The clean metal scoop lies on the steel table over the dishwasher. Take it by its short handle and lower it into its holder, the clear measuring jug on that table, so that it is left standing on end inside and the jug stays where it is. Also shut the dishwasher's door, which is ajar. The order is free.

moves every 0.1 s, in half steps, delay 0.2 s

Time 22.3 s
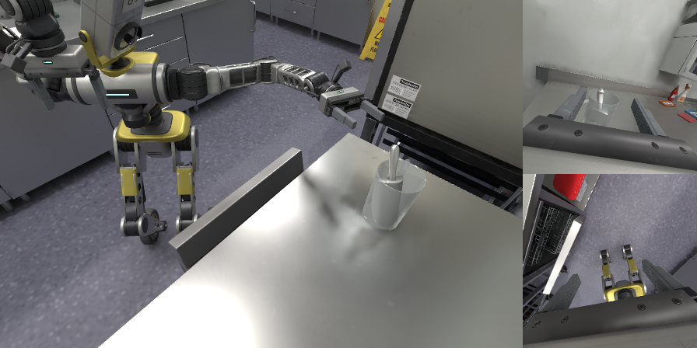C547 R398597391501600500400501496110e336558425 L567609397546495412412493454081e508633506

hold
L501500502
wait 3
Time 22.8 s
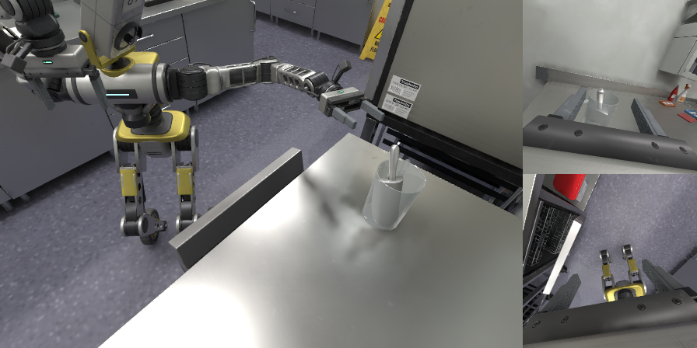C547 R398597391501600500400501496110e336558425 L567609397546495412411493454081e508633507

R508530492501508491500
R515562485503516481500
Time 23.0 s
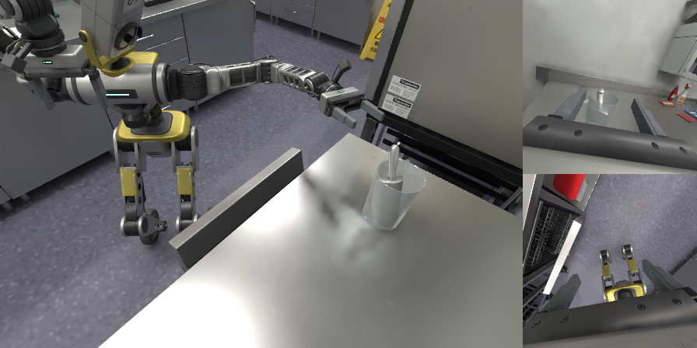C547 R398597391501600500400501496110e336558425 L567609397546495412412493454081e508633507

R517590480505520476500e462518477
R521602478505522472460e461520475
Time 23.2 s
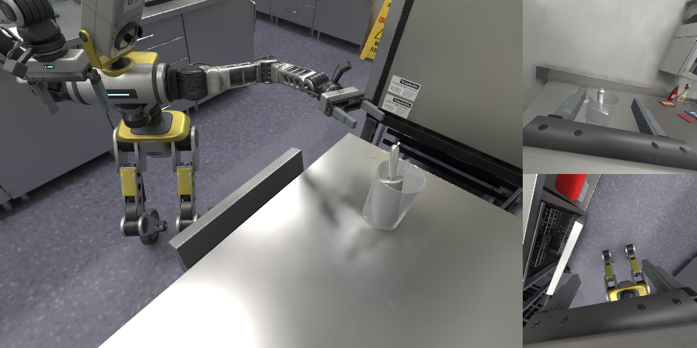C547 R400606389509600501400509503110e333559423 L567609397546495412412493454081e508633507

R522608480504524470460e460522473
R520608481504526470460e463524470
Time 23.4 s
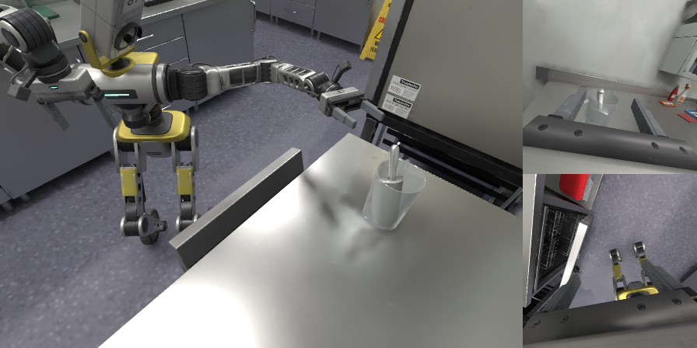C547 R402614387517599501402517510099e329562421 L567609398546495412412493454081e508633506

R520610485504526470460e470528470
R520608487503526471460e476530469
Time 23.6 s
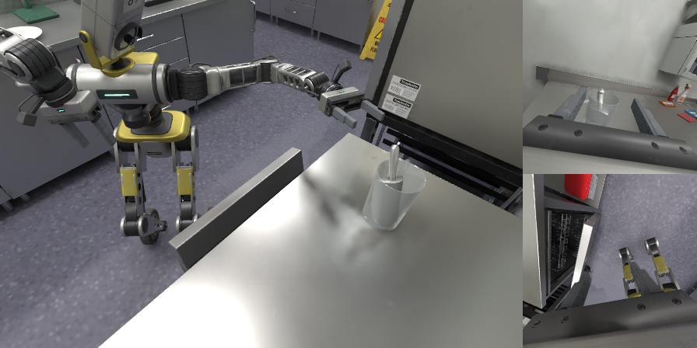C547 R404626385527596501406527519059e326564418 L567609397546495412412493454081e508633506

R519608488503524471470e484530468
R519606488504524470500e494532466
